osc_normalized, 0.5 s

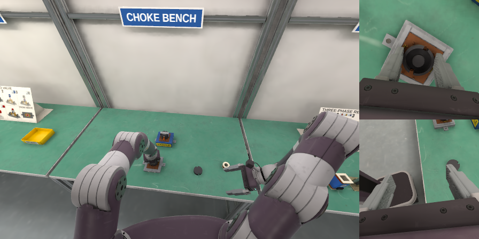R 294 -251 226, 17 77 -62, 98 -17 5, 94. L 536 131 44, 29 6 -96, 16 -99 -1, 55. Base. Camera 25 -7 889, 72 -5 -69, -7 -100 0

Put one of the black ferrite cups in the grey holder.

[0.000, 0.000, 0.000, 0.000, 0.000, 0.000, -1.00, -0.001, 0.001, -0.013, 0.000, 0.000, 0.000, -0.44, 0.000, 0.000, 0.000]
